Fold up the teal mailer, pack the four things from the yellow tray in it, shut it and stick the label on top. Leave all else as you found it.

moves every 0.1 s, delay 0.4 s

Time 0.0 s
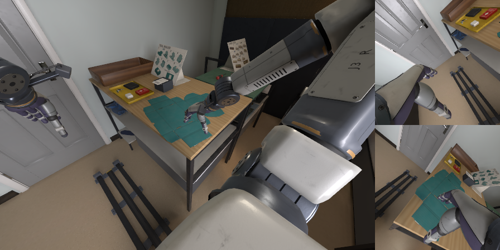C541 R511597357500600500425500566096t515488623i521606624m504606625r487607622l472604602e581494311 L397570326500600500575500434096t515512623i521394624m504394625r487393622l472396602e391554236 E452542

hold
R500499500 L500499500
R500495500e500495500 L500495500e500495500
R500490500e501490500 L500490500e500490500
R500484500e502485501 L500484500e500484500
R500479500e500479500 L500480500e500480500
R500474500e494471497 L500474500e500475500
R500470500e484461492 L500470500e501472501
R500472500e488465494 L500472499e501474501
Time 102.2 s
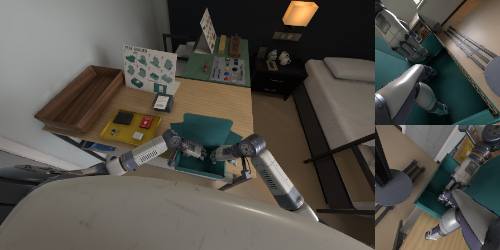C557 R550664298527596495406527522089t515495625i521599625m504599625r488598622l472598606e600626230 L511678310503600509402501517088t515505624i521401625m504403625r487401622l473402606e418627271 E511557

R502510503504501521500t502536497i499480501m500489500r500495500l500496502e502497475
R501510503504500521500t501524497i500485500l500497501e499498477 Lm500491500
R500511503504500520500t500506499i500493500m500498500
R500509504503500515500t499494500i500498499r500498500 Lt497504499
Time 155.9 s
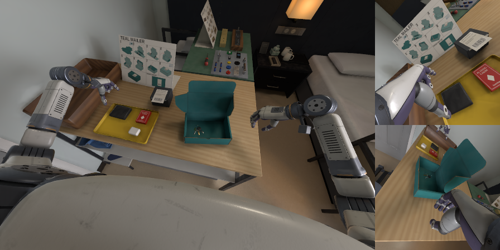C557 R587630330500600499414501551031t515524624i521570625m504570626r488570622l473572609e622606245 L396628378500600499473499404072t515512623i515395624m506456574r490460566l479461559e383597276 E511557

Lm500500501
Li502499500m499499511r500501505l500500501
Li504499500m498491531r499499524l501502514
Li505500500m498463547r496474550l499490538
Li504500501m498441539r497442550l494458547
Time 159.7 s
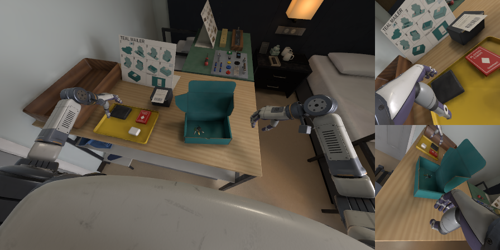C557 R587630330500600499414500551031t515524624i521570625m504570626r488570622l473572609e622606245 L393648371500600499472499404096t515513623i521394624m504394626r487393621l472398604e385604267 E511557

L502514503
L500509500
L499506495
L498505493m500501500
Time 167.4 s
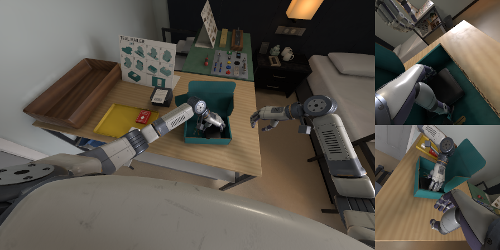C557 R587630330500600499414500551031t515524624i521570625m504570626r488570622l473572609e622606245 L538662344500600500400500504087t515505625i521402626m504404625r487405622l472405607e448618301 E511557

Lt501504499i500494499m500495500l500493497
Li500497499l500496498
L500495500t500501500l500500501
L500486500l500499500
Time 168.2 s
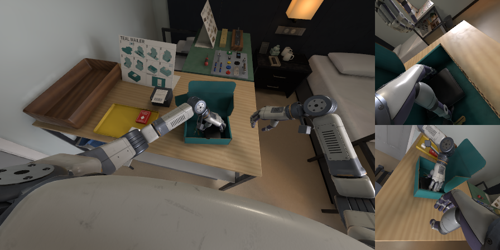C557 R587630330500600499414500551031t515524624i521570625m504570626r488570622l473572609e622606245 L538660344500600500400500504096t515513623i521394624m504394625r487393622l472396602e448617301 E511557

L500463500
L500481500
hold
L500500500
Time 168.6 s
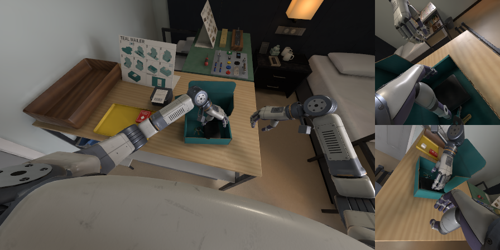C557 R587630330500600499414500551031t515524624i521570625m504570626r488570622l473572609e622606245 L538643344500600500400500504096t515513623i521395624m504394625r487393622l472395602e447613306 E511557

hold
hold
L500500500
hold
hold
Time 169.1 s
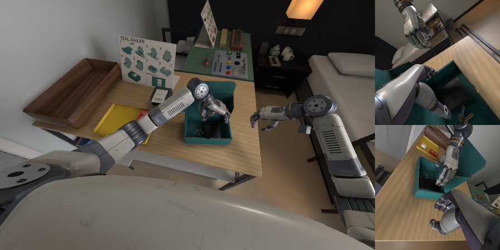C557 R587630330500600499414500551031t515524624i521570625m504570626r488570622l473572609e622606245 L538638344500600500400500504096t515513623i521395624m504394625r487393622l472395602e448612307 E511557

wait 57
L478499497t500499501m500501500r500501500l500501501
L456498494t500498501i500501501m500502500r500502500
L439498492
L438497491t500498501i500502501m500502500r500502500l500501501
L438497492500501500500
L440497492500503500500t500499501i500502501m500502500r500501500l500501501
L441498492499504501500m500501500
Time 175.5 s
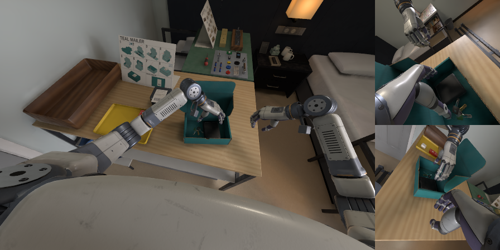C557 R587631330500600499414500551031t515524624i521570625m504570626r488570622l473572609e621606245 L525637342500600500400500504096t515511623i521395624m504395625r487395622l472396603e436613304 E511557

L440498492499504501500t500498501i500499500m500499500r500501500l500501501
L439498495499504501500t500498501i500501500m500501500
L439497500500504500500i500501500m500501500r500502500l500501500
L442497510500503500500t500494501i500503501m500502500e465484485
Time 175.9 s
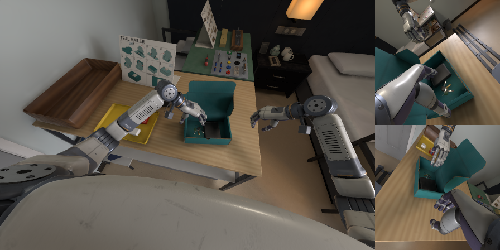C557 R587630330500600499414500551031t515524624i521570625m504570626r488570622l473572609e622606245 L502636339500600501400500507096t515510624i521397625m504397625r487396622l472398603e416612297 E511557

L445497520500503500500t499499500i500499499m500502500r500502500e474485491
L447497528499503501500t500494501i500498499m500502500
L449496532499504501500t500502499m500502500r500502500l500501501
L449496534500504500500t500497501i500496499m500501500
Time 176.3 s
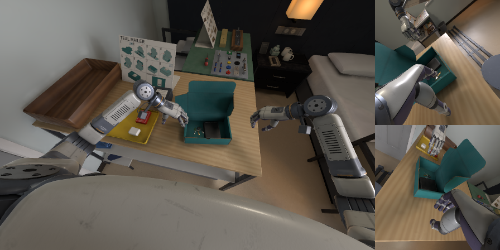C557 R588630330500600499414500551031t515524624i521570625m504570626r488570622l473572609e622606245 L477635339500600501401500512090t516505625i521402627m504398625r488398622l472400604e400606290 E511557

L449496534500504500500t500490501i500499500m500503500r500502500
L449497533500503500500t500501500i500497499m500502500
L449496534500503501500t500502499i500499499m500502500l500501501
L449496534500504501500r500501500
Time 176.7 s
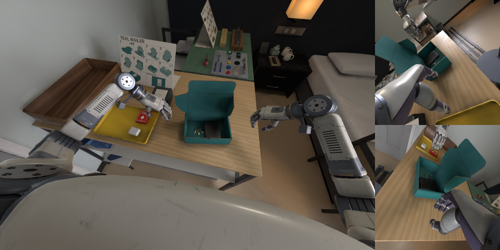C557 R587630330500600499414500551031t515524624i521570625m504570626r488570622l473572609e622606245 L460633349500600500401500516088t515504625i521403627m504400625r488400622l472400605e394600290 E511557

L453496531500504501500
L468498521
Lt500501500i500494498
Lt500494501i500495499m500502500
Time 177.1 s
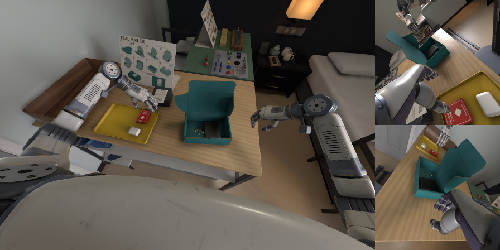C557 R587630330500600499414500551031t515524624i521570625m504570626r488570622l473572609e622606245 L438632363500600500402500522085t515503625i521404627m504402625r488401622l472402606e393595295 E511557

Lt500500499i500495498m500501500
Lt500501500i500498499m499500500
L500511500i500501499m500499500
L501529499t500502500
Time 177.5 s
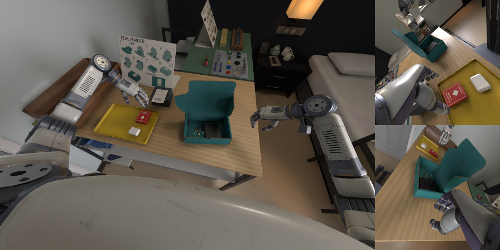C557 R587630330500600499414501551031t515524624i521570625m504570626r488570622l473572609e622606245 L432631367500600500403500523086t515504625i521403627m504402625r488401622l472403606e394592298 E511557

L502546498500499500500
L502553498
L501548498
L501541498500499500500
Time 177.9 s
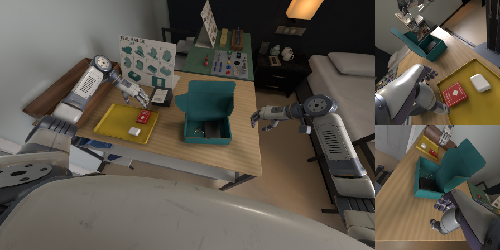C557 R587630330500600499414500551031t515524624i521570625m504570626r488570622l473572609e622606245 L432635367500600500403500523087t515505625i521402626m504402625r488401622l472403606e395593298 E511557

L501530499
L501521499
L500514500
L500513500
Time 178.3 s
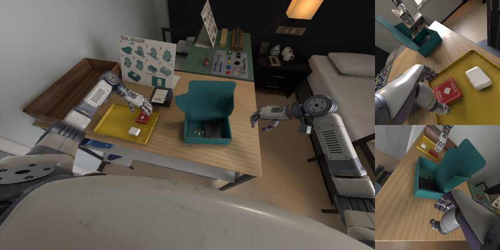C557 R587630330500600499414500551031t515524624i521570625m504570626r488570622l473572609e622606245 L433654366500600500402500522087t515504625i521402625m504402625r488401622l472403606e398599296 E511557

L500510500
L500506500
hold
hold
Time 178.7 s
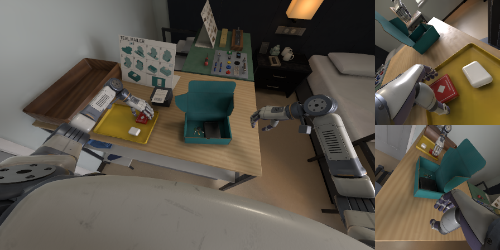C557 R587630330500600499414500551031t515524624i521570625m504570626r488570622l473572609e622606245 L433661366500600500402500521087t515504625i521402625m504402625r488401622l472403606e401601296 E511557

Lt500496500i500505500m500505500r500504500l500505502
hold
Lt500496500i500505500m500505500r500504500l500505502
Lt500496500i500504500m500505500r500504500l500506501
Lt500496500i500505500m500505500r500504500l500504500
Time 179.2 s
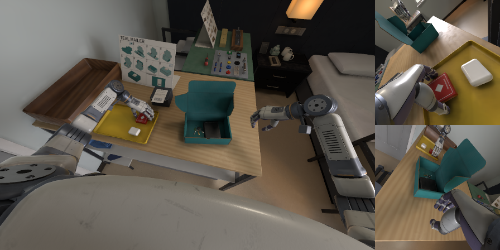C557 R587630330500600499414500551031t515524624i521570625m504570626r488570622l473572609e622606245 L433662366500600500402500521087t515504625i521402625m504402625r488402622l472403606e401602296 E511557

Li500505500m500505500r500504500l500503500
Lt500497500i500505500m500505500r500504500l499499499
Lt500497500i500505500m500505500r500504500l499497498
Lt500497500i500505500m500505500r500504500l499497498
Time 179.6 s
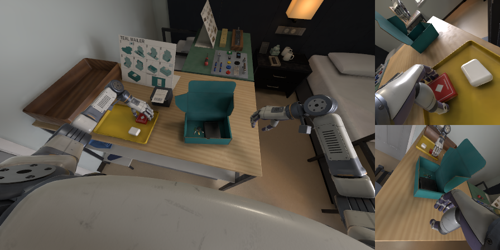C557 R587630330500600499414500551031t515524624i521570625m504570626r488570622l473572609e622606245 L433662366500600500402500521075t515499625i521409625m504409625r488407622l473413610e401602296 E511557

Lt500497500i500505500m500505500r500504500l499493498
Lt500501500i501500500m499500500r500506500l499492498
Lt500492500i500503500m500501500r500507500
Lt500483499i500507499m500503499l499496499
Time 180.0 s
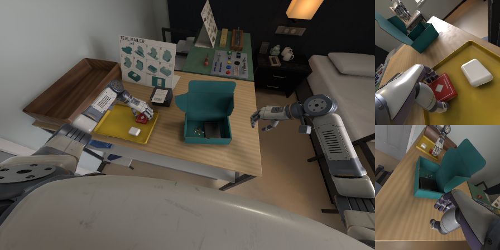C557 R587630330500600499414500551031t515524624i521570625m504570626r488570622l473572609e622606245 L433662366500600500402500521065t515495625i521415625m504415625r488412622l473417611e401602296 E511557

Lt501476498i500511499m500506499r500502500
Lr500503499
Lt500477498i500513499m500508499
hold
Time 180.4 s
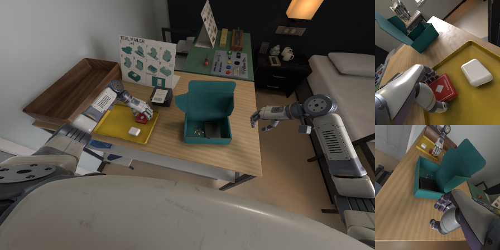C557 R587630330500600499414500551031t515524624i521570625m504570626r488570622l473572609e622606245 L433662366500600500402500521062t516494625i521417625m504416625r488417622l472410609e401602296 E511557

hold
L501487500
L501474500
L503457499
L509450494500499500500
L523456485500497500500
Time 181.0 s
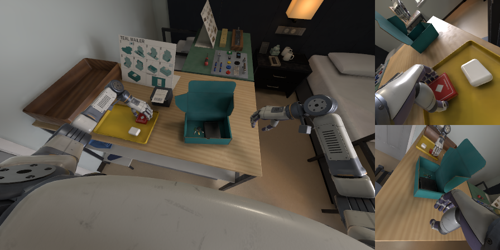C557 R587630330500600499414500551031t515524624i521570625m504570626r488570622l473572609e622606245 L433661366500600500402500521061t516493625i521418625m504417625r488417621l472410609e401602296 E511557

L537471475500496500500e487499486
L547485469500496500500
L549489468500496500500
L551491467500496499500
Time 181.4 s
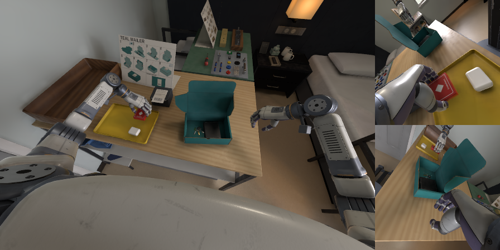C557 R587630330500600499414500551031t515524624i521570625m504570626r488570622l473572609e622606245 L435646365500600500402500520061t516493625i521418625m504417625r488417621l472410609e396598294 E511557

L551491467500496499500
L551491466500496499500
L551491467499496500500t499477498
L553492471499497499500
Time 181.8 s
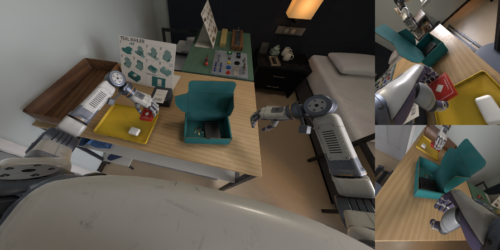C557 R587630330500600499414500551031t515524624i521570625m504570626r488570622l473572609e622606245 L452640354499600500401499515061t516493625i521418625m504417625r488417621l472410609e394601289 E511557

L555493477500497499500
L557494487500496499500
L560496495500496500500
L561497502500496500500
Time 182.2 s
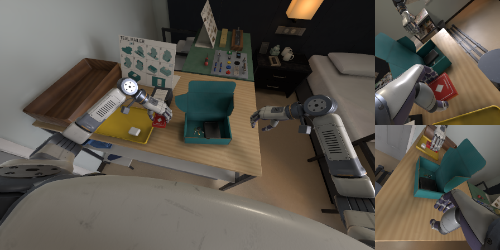C557 R587630330500600499414501551031t515524624i521570625m504570626r488570622l473572609e622606245 L474636340499600500400499510061t516493625i521418625m504417625r487417621l472410609e397605288 E511557

L561498505500496500500
L561498507500496499500
L560498507500496499500
L560499507501497500500
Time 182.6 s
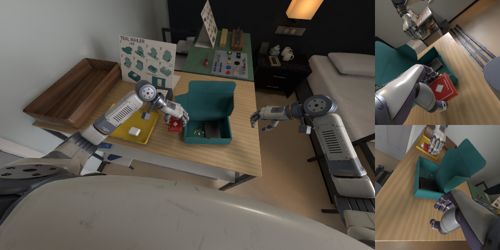C557 R587630330500600499414501551031t515524624i521570625m504570626r488570622l473572609e622606245 L496635337499600500400499505061t515493625i521418625m504417625r487417621l472410609e411611295 E511557

L559501506501498500500
L553512505
L545526504
L527543503
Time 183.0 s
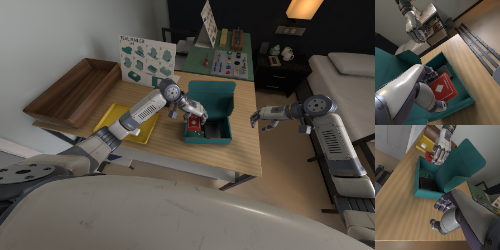C557 R587630330500600499414501551031t515524624i521570625m504570626r488570622l473572609e622606245 L516634340500600499400500500061t515493625i521418625m504417625r487417621l472410609e430613303 E511557

L512551501
L501545500
L498531500
L499517501
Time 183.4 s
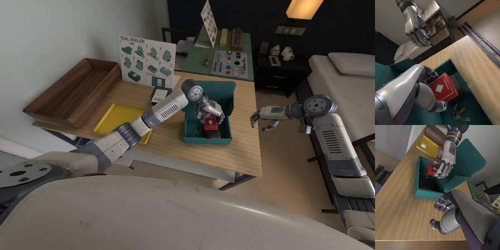C557 R587630330500600499414501551031t515524624i521570625m504570626r488570622l473572609e622606245 L536640342499600500400499499061t515493625i521418625m504417625r487417621l472410609e445614305 E511557

L499513500500499500500
hold
hold
L500500500
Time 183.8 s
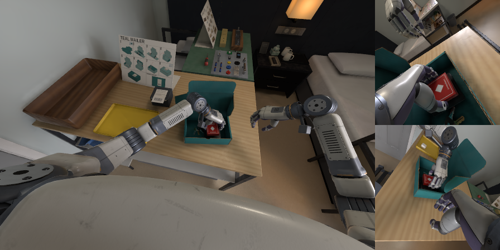C557 R587630330500600499414501551031t515524624i521570625m504570626r488570622l473572609e622606245 L537655342500600500400500499061t515493625i521418625m504417625r487417621l472410609e446617301 E511557

hold
L500500500
Lt499488500i500506500m500504500r501502500
Lt501500500i500500501m500501500r500501500
Lt500502500i500498500m500498500r500498500l500498499
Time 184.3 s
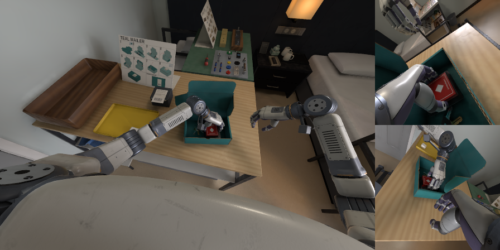C557 R587630330500600499414500551031t515524624i521570625m504570626r488570622l473572609e622606245 L537658342500600500400500498061t515493625i521418625m504417625r487417621l472410609e446618300 E511557

Lt500504500i500496500m500496500r500495500l500496498
Lt499507500i500489500m500489500r500489500l500493497
Lt499507500i500490500l500494498
Lt500502500i500494500m500494500
hold
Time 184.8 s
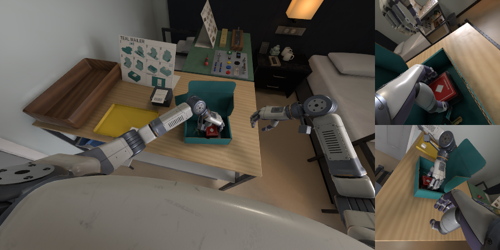C557 R587630330500600499414500551031t515524624i521570625m504570626r488570622l473572609e622606245 L537658342500600500400500498066t516496625i521415626m504415625r488415621l473411609e446618300 E511557

L500495500
L500486500t500499500
L500470500
L500455500
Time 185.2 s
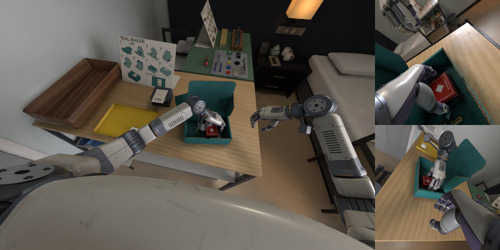C557 R587630330500600499414500551031t515524624i521570625m504570626r488570622l473572609e622606245 L537658342499600500400499498080t515502625i521406626m504407625r488406621l473405607e446618300 E511557

L500451500
L500462500
L500479500
L500491500
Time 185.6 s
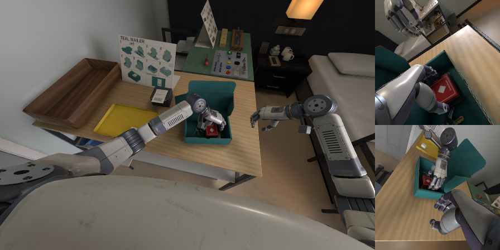C557 R587630330500600499414500551031t515524624i521570625m504570626r488570622l473572609e622606245 L537651342500600500400500498079t515500625i521406626m504407625r488406621l473405607e445616303 E511557

hold
hold
hold
L478499498t500498500r500501500l500501500
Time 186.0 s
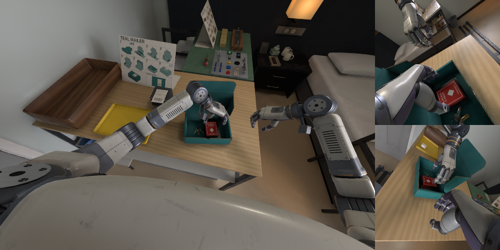C557 R587630330500600499414500551031t515524624i521570625m504570626r488570622l473572609e622606245 L537638342500600500400500498079t515500625i521406626m504407625r488406621l473405607e445613306 E511557

L456498495t500492501i500503501m500502500e463506488
L440498494t500497500i500501500m500501500
L439497493500498500500t500490500i500505500m500504499r500501500
L441497494500492500500t500501500i500498500m500501500l500501501
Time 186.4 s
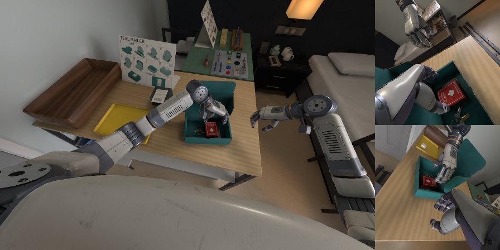C557 R587630330500600499414500551031t515524624i521570625m504570626r488570622l473572609e622606245 L535638342499600500400499498078t515500625i521406626m504407625r488406621l473405607e444613306 E511557

L445498494500485500500t500493500i500502500m500504500r500501500
L448498494499480500500t500505499i500500499m500499500l500502501
L447498494499478500500t500504499i500501499m501500500r500501500
L446498494499478500500i500500499m500499500
